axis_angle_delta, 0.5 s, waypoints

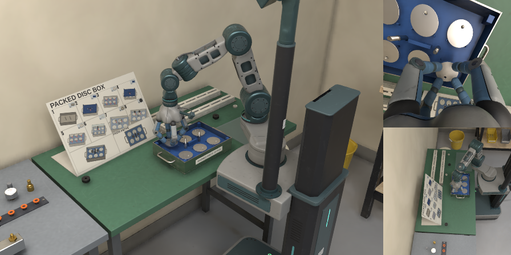R 416 155 78, 0 0 -100, 54 84 0, 37, tips 0 -28 156, 28 0 156, 0 27 156, -27 0 156. Base. Camera -650 1221 1022, 57 -64 -51, -74 -67 0

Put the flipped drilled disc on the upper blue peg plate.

position: 0.0 0.0 -0.7; rotation: -0.08 0.45 0.89 2.0; gripper: 2.2; thumb: 0.0 0.3 -0.1; index: -0.7 0.0 -0.3; middle: 0.0 -0.7 -0.3; ring: 0.8 0.0 -0.3
base: 0.0 0.0 0.0
